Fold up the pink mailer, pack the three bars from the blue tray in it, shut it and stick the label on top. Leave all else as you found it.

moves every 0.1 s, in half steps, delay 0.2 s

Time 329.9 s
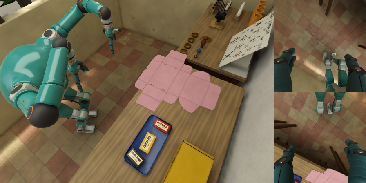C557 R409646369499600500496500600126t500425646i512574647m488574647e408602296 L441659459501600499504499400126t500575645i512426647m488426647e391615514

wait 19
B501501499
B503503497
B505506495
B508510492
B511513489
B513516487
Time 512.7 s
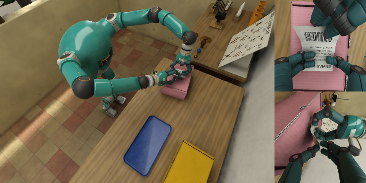C557 R547658377589527536515407533004t500488646i512509646m488510645e435609328 L554669391492597476409502540023t500521629i512481630m488481628e521615469

R501498494t500493499 Lt500500501m500494508
R499500493
R500500491t500500499 Lm500493509
R498500490t500503500m500501500
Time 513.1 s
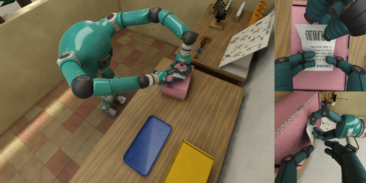C557 R547657376589527536515407533029t500473645i512519646m488519646e434608327 L554669391492597476409502540023t500521630i512480631m488481629e521615469

R498500490t500505500 Lm500492509
R498500490t500507499 Lt500500499i500497501
R499498488t500508499 Lm500491509
R498498487t500508499
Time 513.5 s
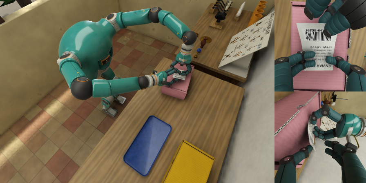C557 R546657376589527536515407533030t500472646i512519646m488520646e433609327 L554669391492597476409503540023t500521630i512480631m488482629e521615469

R497498485t500508498 Lm500490509
R495500488t500503499 Li500499500
R498502490499500502500t500499500 Li500502499m500489509
R500502491t500498501 L499530502
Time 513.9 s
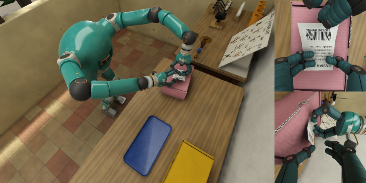C557 R545656373590526536515407533022t500480645i512519646m488520646e431610325 L554669391492597476409503540024t500521629i512478632m488482629e521615469

R501502494 Li500502499m500488509
hold
Lm500487509
Lm500487510
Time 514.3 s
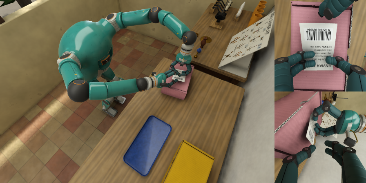C557 R545656372589527536515407533024t500479645i512519646m488520646e431610324 L554669391492597476409502540023t500521629i512479631m488482629e521615469

Lm500486510
hold
Lm500485510
R505504498
hold
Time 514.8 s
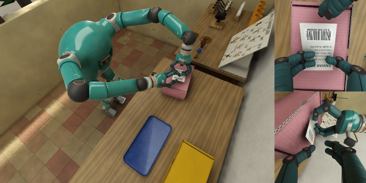C557 R545656372589527536515407533024t500479645i512519646m488520646e431610324 L554669391492597477409502540023t500521629i512480631m488481630e521615469

R505504498 Lm500484510
hold
hold
R486488472 L501524503m500483510
R469470443497500501500 L501518503
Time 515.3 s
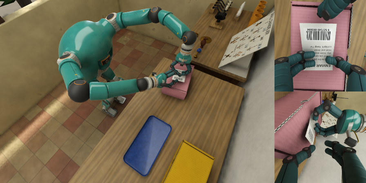C557 R545656372589527536515407533024t500479645i512519646m488520646e431610325 L554669391492597477409502540024t500521629i512480631m488481630e521614469

R458456430496500503500 L501514503
R453448434496500503500 L502510501
R453446432495500502500 L503500499
R455448435495500502500 L504492497
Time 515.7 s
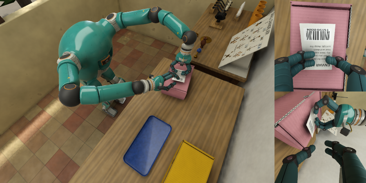C557 R538649360589529535516408535024t500479645i512519646m488520646e416609318 L554668392491597477409501540024t500521629i512480631m488479632e520614469

R472468460 L501488485m500488504
R491490486 L498486474
R501502498 L493498467m500504497
L489514469m500512494
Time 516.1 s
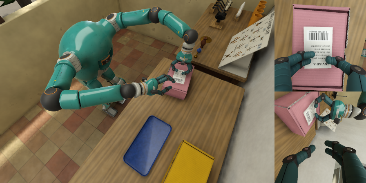C557 R530640349589530534517409537024t500479645i512519646m488520646e406609315 L554666389490597477409500541031t500521629i512480631m488466639e519614464

L492528482m500513493
L498530495
L499524502m500505498
L498514504502500501500
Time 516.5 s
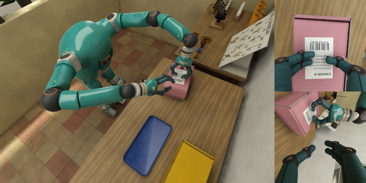C557 R530640349589530534517409537024t500479645i512519646m488520646e406609315 L552668384490597477409500541026t500521629i512480631m488477631e518616461

L498498504m500502502
L498484499
L492476485m500501502
L485478469m500500501
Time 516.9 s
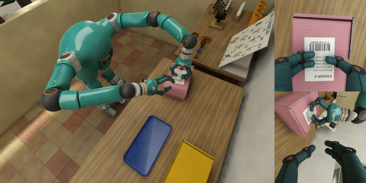C557 R530640349589530534517409537024t500479645i512519646m488520646e406609315 L552668384490597478409500541024t500521629i512480631m488481630e518616460

L480496460m500499500
L484514462
L492528477
L498530492
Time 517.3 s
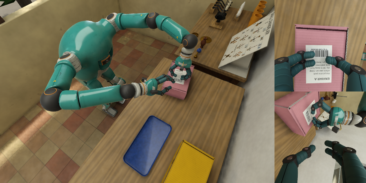C557 R530640349589530534517409537024t500479645i512519646m488520646e406609315 L549666378490597478409500541024t500521629i512480631m488481631e514617452

L500522500
hold
Lm500499503
hold
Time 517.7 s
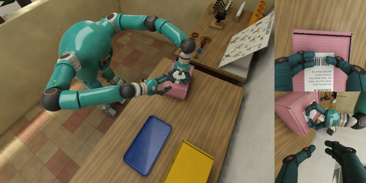C557 R530640349589530534517409537024t500479645i512519646m488520646e406609315 L548669375491597477409501541024t500521629i512480631m488481628e514618452

Lm500499504
Lm500498505
hold
Lm500498505
R500500500 Lm500497505
hold
Lm500497506
hold
Lm500496506
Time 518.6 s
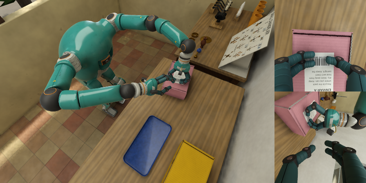C557 R530640350589530534517409537024t500479645i512519646m488520646e406609315 L549669375491597477409501541023t500521629i512480631m488481630e514618452

hold
Rt500492500i500509500m500509500 L500494504t500509501i500492500m500486505
Rt500487500i500514500m500513500 L502454510t500513502i500487501m500478506
L512424524m500477503
L521416545m500494499
L530428563m500503497
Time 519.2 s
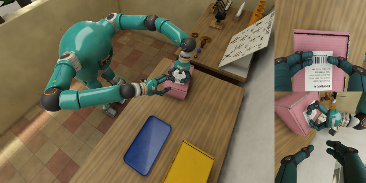C557 R530640349589530534517409537042t500470646i512529647m488529647e406609315 L549662377490597478409500541045t500530631i512471631m488466635e513614452

L531436569m500507497
L530440571
L530438571e502466535
L525452554
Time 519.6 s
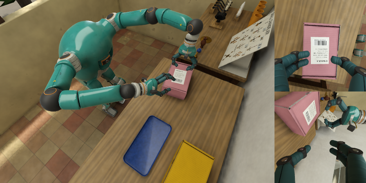C557 R530640349589530534517409537050t500466645i512533647m488533646e406609315 L555647391490597477409500541050t500534631i512467632m488466633e515607462

L511476526
hold
hold
hold
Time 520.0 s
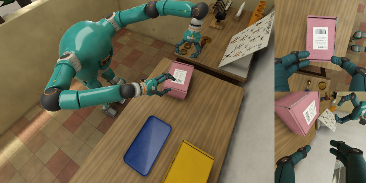C557 R530640349589530534517409537050t500466645i512533647m488533646e406609315 L559638400490597477409500541050t500534631i512467632m488467632e515603465

hold
hold
R499498502
hold
R498500499
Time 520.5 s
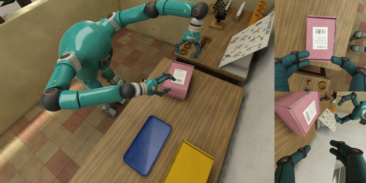C557 R530640350589530534517409537050t500466645i512533647m488533646e406608315 L559639400490597478409500541050t500534631i512467632m488467632e515603464

hold
hold
hold
hold
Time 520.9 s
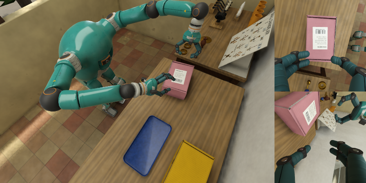C557 R530640349589530534517409537050t500466645i512533647m488533646e406608315 L559639400490597478409500541050t500534631i512467632m488467632e515603464

hold
hold
hold
hold
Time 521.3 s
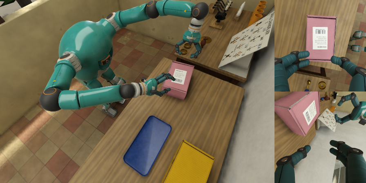C557 R530640349589530534517409537050t500466645i512533647m488533646e406608315 L559639400490597478409500541050t500534631i512467632m488467632e515603464

hold
hold
hold
hold
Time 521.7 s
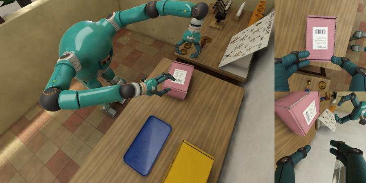C557 R530640349589530534517409537050t500466645i512533647m488533646e406608315 L559639400490597478409500541050t500534631i512467632m488467632e515603464

done
